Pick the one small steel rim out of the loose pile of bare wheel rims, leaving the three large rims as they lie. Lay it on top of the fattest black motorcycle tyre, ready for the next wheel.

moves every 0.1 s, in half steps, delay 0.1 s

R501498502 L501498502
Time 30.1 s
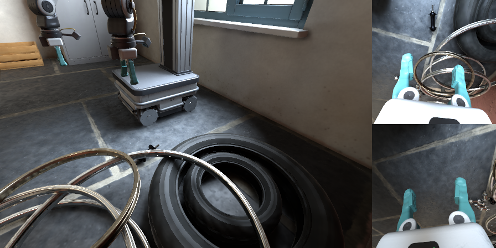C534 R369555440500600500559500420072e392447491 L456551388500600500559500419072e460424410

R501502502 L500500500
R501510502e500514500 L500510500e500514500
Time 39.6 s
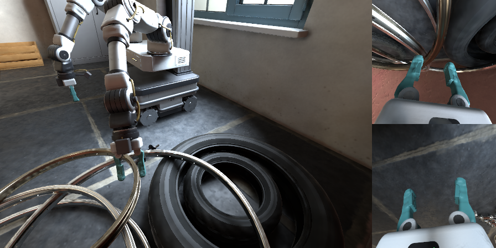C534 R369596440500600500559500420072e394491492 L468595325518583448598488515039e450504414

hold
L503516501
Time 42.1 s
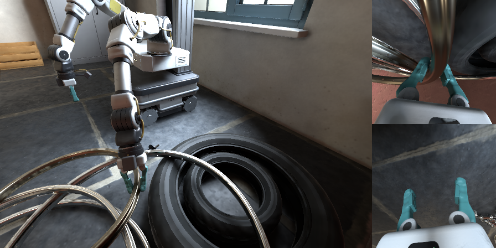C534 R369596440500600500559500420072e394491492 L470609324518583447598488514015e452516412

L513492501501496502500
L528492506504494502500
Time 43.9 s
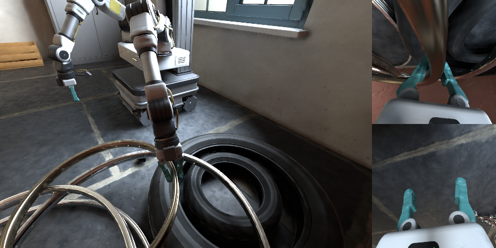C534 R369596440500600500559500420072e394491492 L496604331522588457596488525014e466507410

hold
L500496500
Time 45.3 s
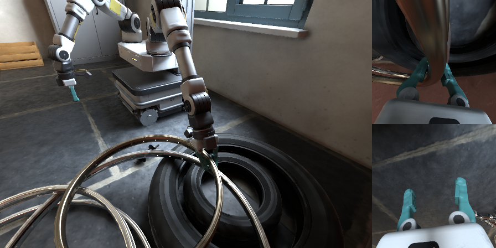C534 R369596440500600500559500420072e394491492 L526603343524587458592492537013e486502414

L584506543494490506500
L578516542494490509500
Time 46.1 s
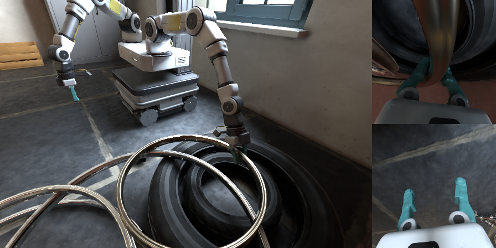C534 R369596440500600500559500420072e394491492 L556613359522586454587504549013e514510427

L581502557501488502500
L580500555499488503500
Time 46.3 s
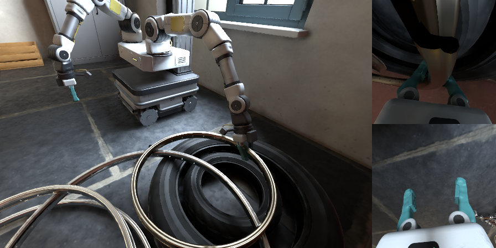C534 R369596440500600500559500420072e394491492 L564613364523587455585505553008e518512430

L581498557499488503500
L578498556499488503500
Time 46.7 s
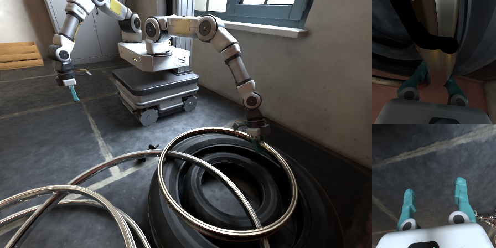C534 R369596440500600500559500420072e394491492 L580614375524588458580506559007e525516437

L548512540493492504500
L536512529495494503500
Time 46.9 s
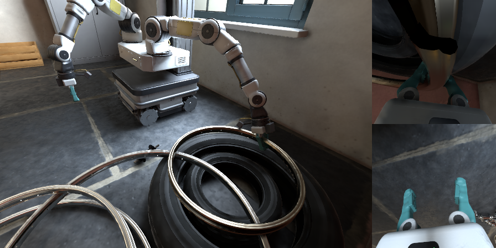C534 R369596440500600500559500420072e394491492 L586615380524587458578508562007e527519441

L520506516
L506500506496498498500
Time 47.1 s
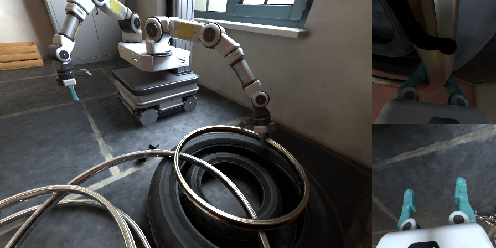C534 R369596441500600500559500420072e394491492 L589617382523588458577510563006e529522443

L500496500
hold
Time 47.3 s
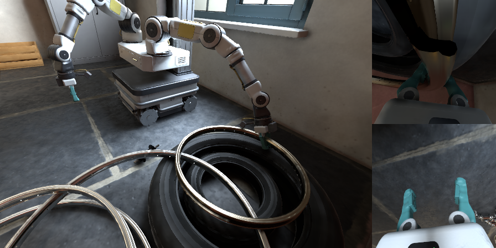C534 R369596440500600500559500420072e394491492 L589617383524587457577510563006e529523444

L499496498497500499500
L501498497498500501510
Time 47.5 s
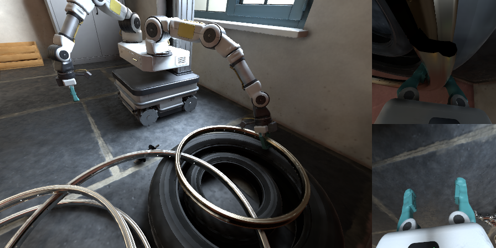C534 R369596440500600500559500420072e394491492 L589617383524587458577510563006e529523444

L502498499498500501508
L500498500
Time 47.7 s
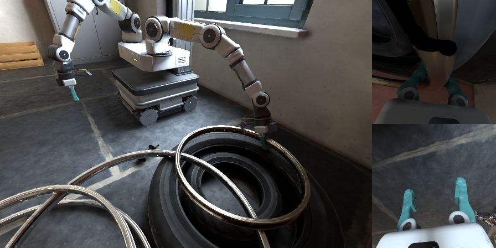C534 R369596440500600500559500420072e394491492 L589617383523588458577510563006e529523444

hold
hold
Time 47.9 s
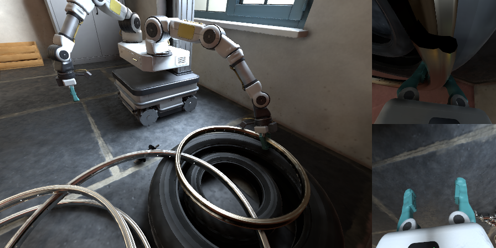C534 R369596441500600500559500420072e394491492 L589617383523588458577510563014e529524444

hold
hold
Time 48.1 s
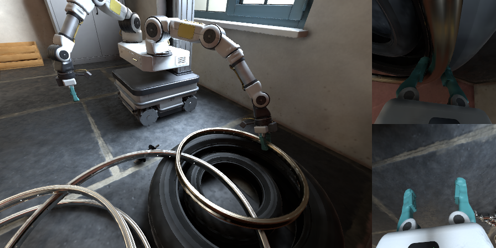C534 R369596441500600500559500420072e394491492 L589617383523587457577510563016e529524444

hold
L500496500500500500507
L500494500
hold
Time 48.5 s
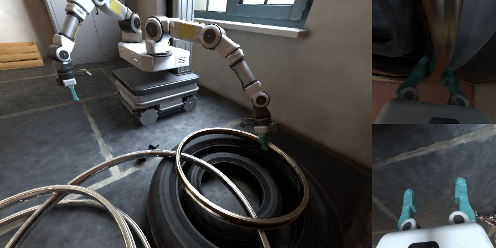C534 R369596441500600500559500420072e394491492 L589617383523587457577510563016e529524444

hold
L498498501500500500509
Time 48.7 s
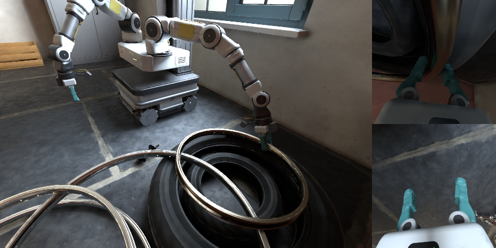C534 R369596440500600500559500420072e394491492 L589617383523587457577510563023e529523444

hold
L501486502
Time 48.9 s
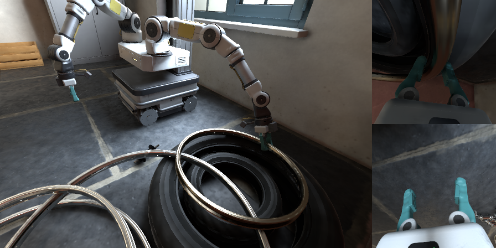C534 R369596440500600500559500420072e394491492 L589617383523587457577510563032e529523444

L501468502
L499446506500500500522
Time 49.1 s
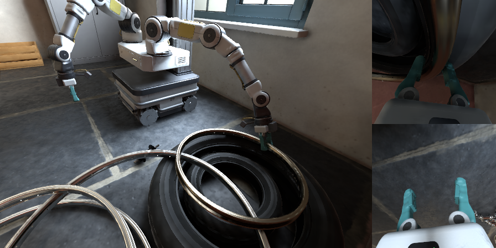C534 R369596440500600500559500420072e394491492 L589616383523587457577510563032e529522444

L494430509
L481424518500500500526
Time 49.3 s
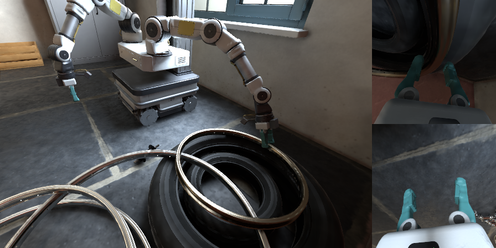C534 R369596440500600500559500420072e394491492 L589611383523587457577510563046e529517444

L461424528
L448430537
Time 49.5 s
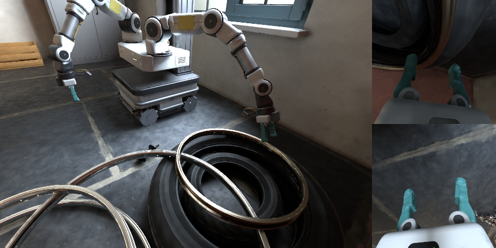C534 R369596441500600500559500420072e394491492 L588604385524587457577510563068e529509446

L444438539
L451450535
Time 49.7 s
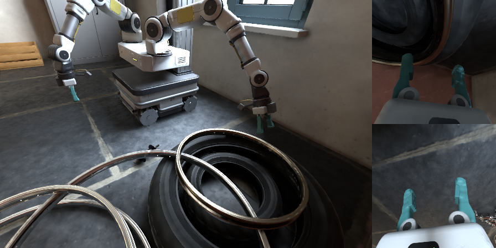C534 R369596441500600500559500420072e394491492 L583596388524587457577510563072e527498449

L461462528
L476476518
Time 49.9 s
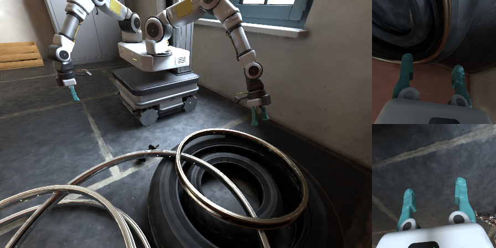C534 R369596441500600500559500420072e394491492 L578591392524587457577510563072e525490453

L488488508
hold
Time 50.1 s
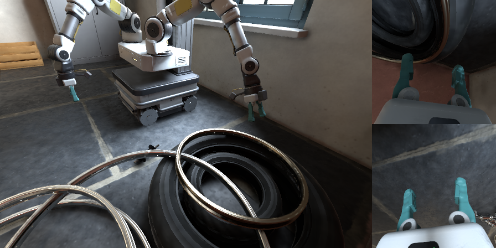C534 R369596441500600500559500420072e394491492 L575588394524587457577510563072e524487455

hold
hold
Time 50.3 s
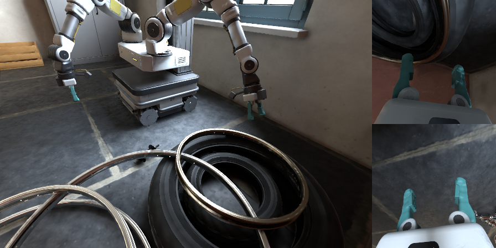C534 R369596440500600500559500420072e394491492 L575588394524587457577510563072e524486455

hold
hold
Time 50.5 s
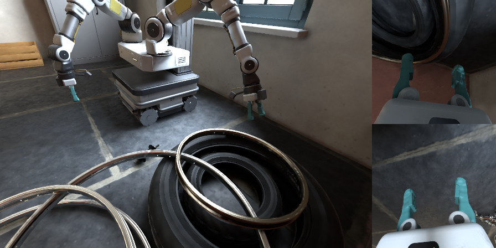C534 R369596440500600500559500420072e394491492 L575588394523587457577510563072e524486455

hold
hold
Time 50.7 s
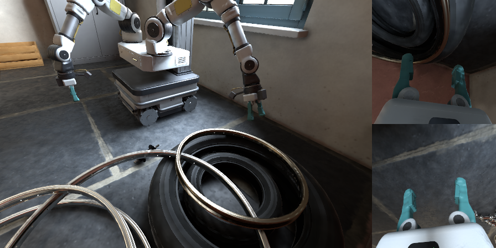C534 R369596440500600500559500420072e394491492 L575588394523587457577510563072e524486455

hold
hold
